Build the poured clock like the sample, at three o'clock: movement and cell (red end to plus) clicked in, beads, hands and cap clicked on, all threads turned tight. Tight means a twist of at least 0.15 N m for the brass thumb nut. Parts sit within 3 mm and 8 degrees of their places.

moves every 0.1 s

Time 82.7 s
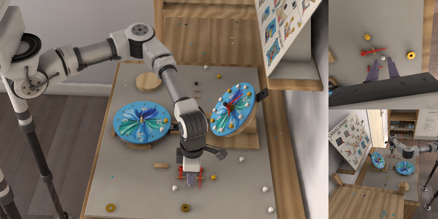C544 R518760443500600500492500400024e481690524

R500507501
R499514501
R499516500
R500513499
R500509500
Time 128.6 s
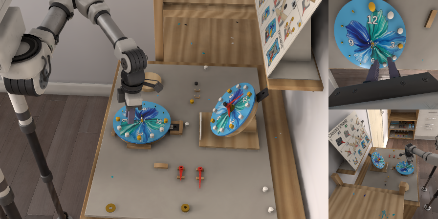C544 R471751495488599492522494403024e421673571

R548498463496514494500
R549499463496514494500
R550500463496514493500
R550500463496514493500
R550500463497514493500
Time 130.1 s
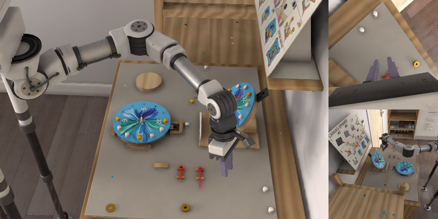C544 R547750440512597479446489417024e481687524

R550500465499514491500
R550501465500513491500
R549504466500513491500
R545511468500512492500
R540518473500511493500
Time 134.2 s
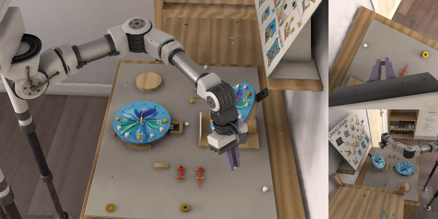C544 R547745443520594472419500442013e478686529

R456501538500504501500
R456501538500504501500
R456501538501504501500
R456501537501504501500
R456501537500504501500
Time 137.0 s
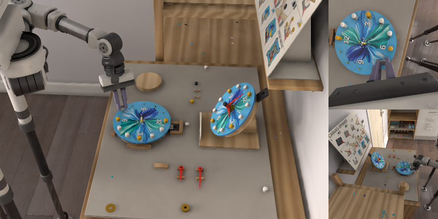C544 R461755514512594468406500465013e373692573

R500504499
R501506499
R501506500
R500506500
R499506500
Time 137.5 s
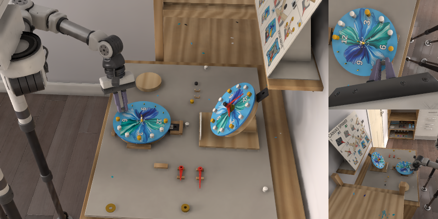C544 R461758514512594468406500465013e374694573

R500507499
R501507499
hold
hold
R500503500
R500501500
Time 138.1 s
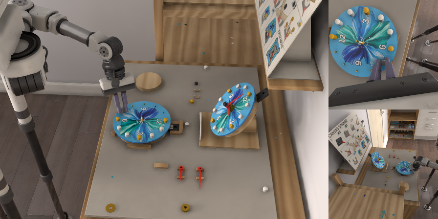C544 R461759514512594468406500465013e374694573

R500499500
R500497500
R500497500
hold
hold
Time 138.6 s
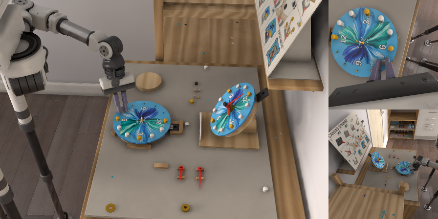C544 R461758514512594468406500465013e374694573

hold
hold
R500501500
R500502500500500500512
R500502500
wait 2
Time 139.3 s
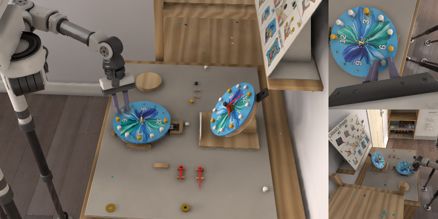C544 R461759514512594468406500465025e374694573

hold
hold
R501491501
R505482504
R516479514502499500500
R529482525503499501500
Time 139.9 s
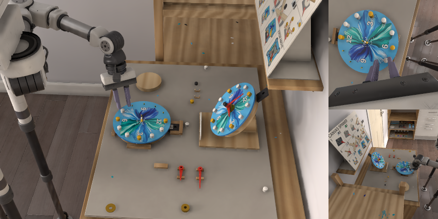C544 R464753516512594469406500465025e376691573

R539489534504499502500
R543495537505499503500
R544498539505498502500
R545499539505498502500
R545500540506498502500
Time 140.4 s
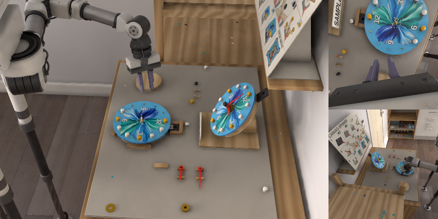C544 R485750535508597476407499462025e394686576

R545501540506499502500
R545501540506499502500
R545501540506498502500
R545501540506498502500
R545501540506498501500
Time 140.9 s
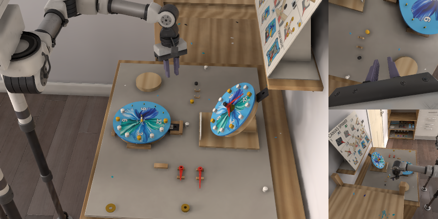C544 R507750555504599486408498460025e415684574

R545501540506499501500
R544501540506499502500
R544502540506499502500
R543506539506498502500
R540513536506498501500
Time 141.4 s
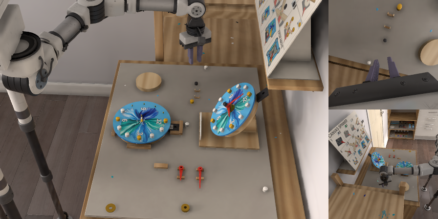C544 R530751576501600494409499458025e440686566

R535520532505499501500
R523523522504500501500
R512521512
R504513505
hold
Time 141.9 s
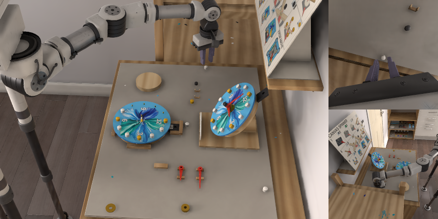C544 R540760585500600499410499457025e455692557

hold
hold
hold
R499507501
R499514501
R499518501
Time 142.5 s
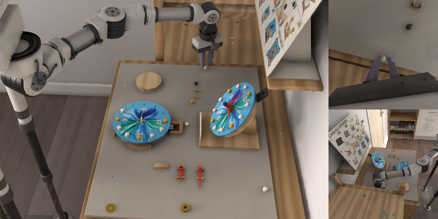C544 R540764585500600499410500457025e455694557

R500515500
R500510500
R500505500
hold
hold
R500500500500499500476
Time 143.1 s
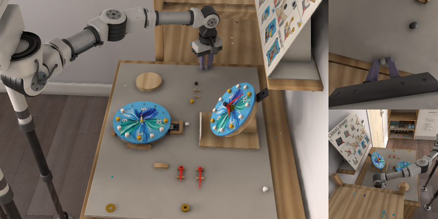C544 R540767586500600500410500457025e455696556

hold
hold
hold
hold
hold
R500489499
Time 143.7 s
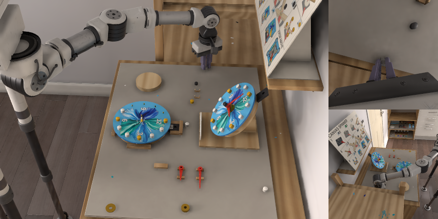C544 R540767585500600499410500456013e455696556

R498478497
R490469491
R480468484
R471474476
R465482470
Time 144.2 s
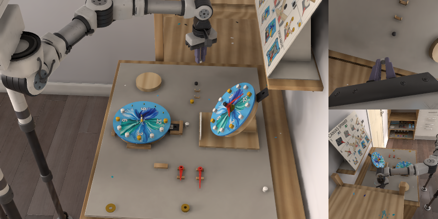C544 R531754578500600500410500456013e444687564

R461492465
R460496464
R459500463
R458500463
R458501463e464496510
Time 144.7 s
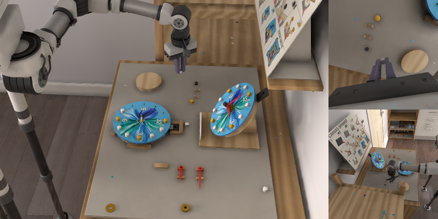C544 R511752559500600500410500456013e424681572

R458500463
R458500463
R458500463500501500500
R458501463
R459501463
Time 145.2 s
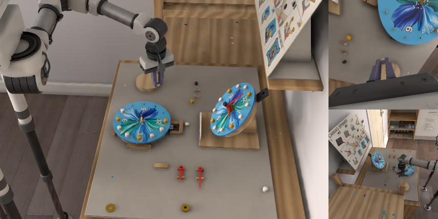C544 R490752541501600501410501457013e409678575

R460501464
R460502464
R462504466
R466506470
R476508479
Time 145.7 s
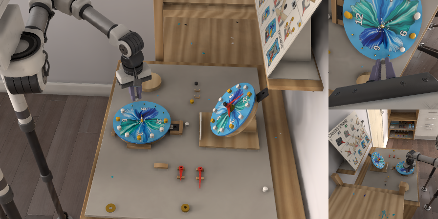C544 R471754524500600500410501457013e399675575

R486509488
R495506495
hold
hold
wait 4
R500503502
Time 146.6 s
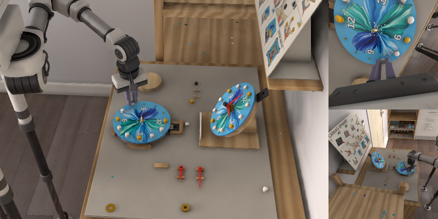C544 R469756522500600500410500457013e399676575

R499505503
R499505502
R500504501
R500505500
R500507500
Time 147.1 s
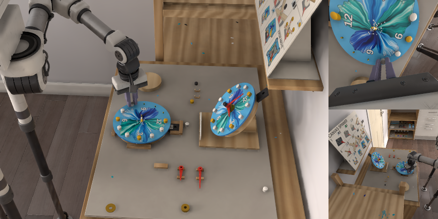C544 R469758523500600500410500457013e398677575

R500508500
R500508500
R500506500
hold
R500504500
R500501500
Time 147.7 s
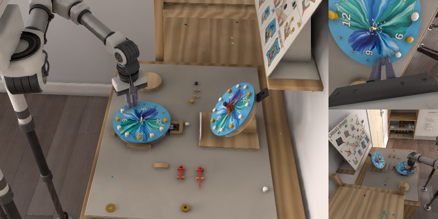C544 R469759523500600500410500457013e399678575

R500499500
R500497500
hold
R500498500
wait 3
R500501500
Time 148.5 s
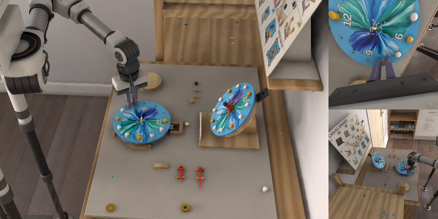C544 R469759523500600500410500457013e399677575

R500503500500500500511
hold
hold
hold
hold
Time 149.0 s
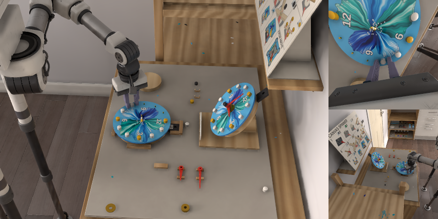C544 R469759523500600500410500457024e399678575

hold
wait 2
R502491500
R506482501
R520478505500502500500
R537482508499505500500
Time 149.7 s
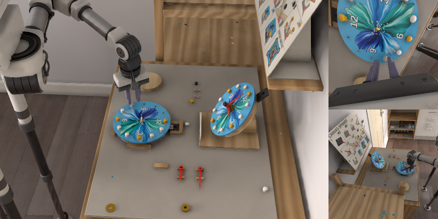C544 R472754524500600500409500458024e400675575

R549489510500507500500e536504498
R554495511500508500500
R556498511500508500500
R557499512500508500500
R557502512500508500500
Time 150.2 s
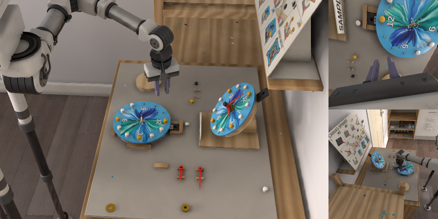C544 R499751529499600499405499470024e421678572

R556505512500507499500
R551512511501507499500
R545519510501506499500
R530522507501504499500
R515521504
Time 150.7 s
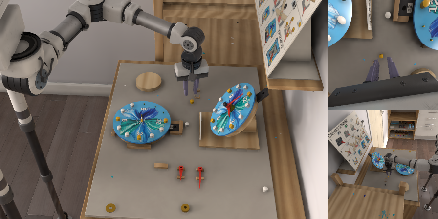C544 R522757535499600500402499481024e439684566

R504513502
R501505500500500500500
hold
hold
hold
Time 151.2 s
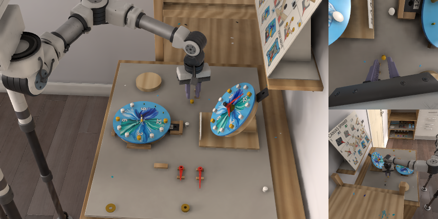C544 R523760535500600500402500481024e440686566

R499507500
R499514500
R499517500
R500513501
R500509501
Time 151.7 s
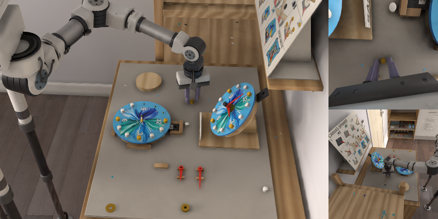C544 R523766535500600500402500481024e441688566

R500506500
hold
hold
R500500500500500500476
hold
hold
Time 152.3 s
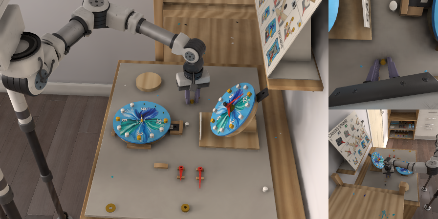C544 R523767535500600500402500481015e441689566

hold
hold
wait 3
R499487500
R495475499
R483467496
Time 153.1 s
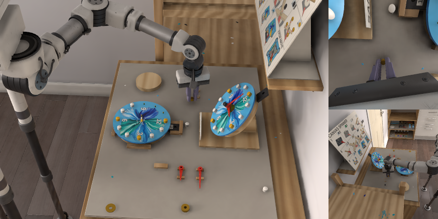C544 R522763535500600500402500481013e440687566

R469468493
R456476490
R449485488
R444494487
R443499487e458496511
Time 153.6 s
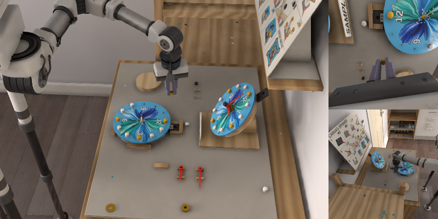C544 R501752530500600500402500481013e423678572

R445503488
R450506489
R464509492
R479511495
R492508498
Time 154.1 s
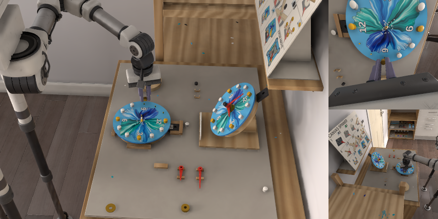C544 R480755525500600500402500481013e407678575

hold
R500500500
hold
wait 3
R500502500
R500504500
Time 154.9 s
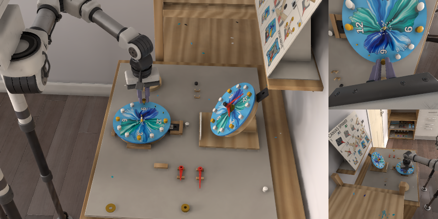C544 R479756525500600500402500481013e407678575

R500506500
R500506501
R500506500
R500506500
R500507500
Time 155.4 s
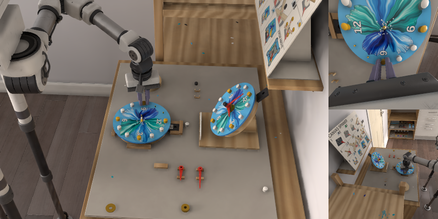C544 R479759525500600500402500481013e407680575

R500508500
R500507500
hold
R500504500
R500501500
R500499500
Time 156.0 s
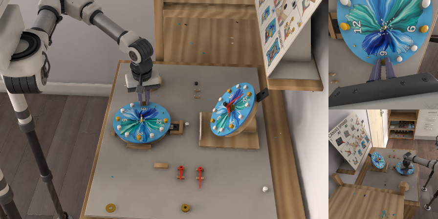C544 R479760525500600500402500481013e408680575

R500497500
hold
R500498500
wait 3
R500501500
R500502500500500500511
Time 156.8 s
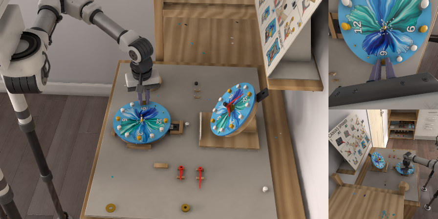C544 R479759525500600500402500481013e407680575

R500502500
R500501500
hold
hold
hold
R501493500
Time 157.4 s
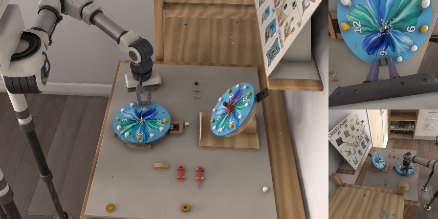C544 R479759525500600500402500481024e408680575

R503487498500498500500
R515486492500488500500
R530489484500477500500
R542493479499468500500
R547497476499463499500
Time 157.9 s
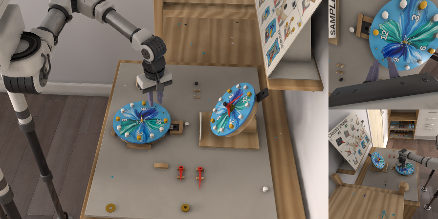C544 R492754519499600500414499449024e419677573

R548500475500461499500
R548502474500461500500
R547506476500463500500
R542511478500467499500
R529515485500477499500
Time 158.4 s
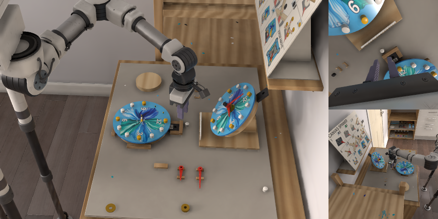C544 R515757507500600500460500408024e445679563

R516515492500487499500
R506510498
hold
hold
R499500500500500500500
hold
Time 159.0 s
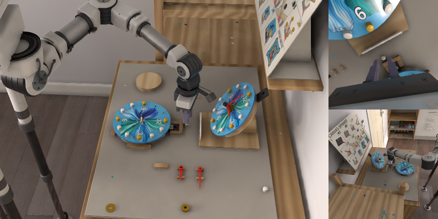C544 R518760506500600500467500406024e449682561

hold
R500507500
R499514500
R499516500
R499513500
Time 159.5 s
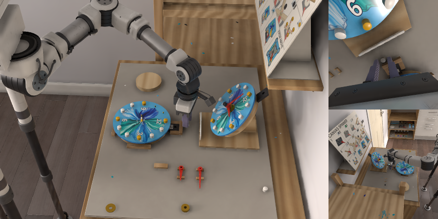C544 R517765506500600500467500406024e449684561

R500509500e500509501
R500509501
R500509501500500500476
hold
hold
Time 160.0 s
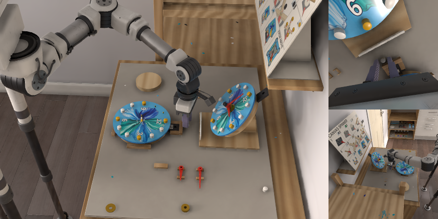C544 R517765506500600499467499406024e449686561

R500509500
hold
R502509506
hold
hold
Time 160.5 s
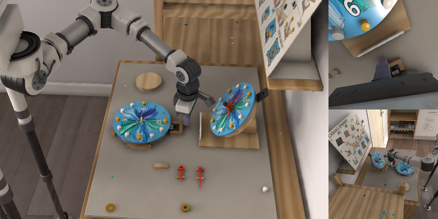C544 R517765505500600499467499406000e449686561

hold
hold
R500508503501500501524
hold
hold
hold
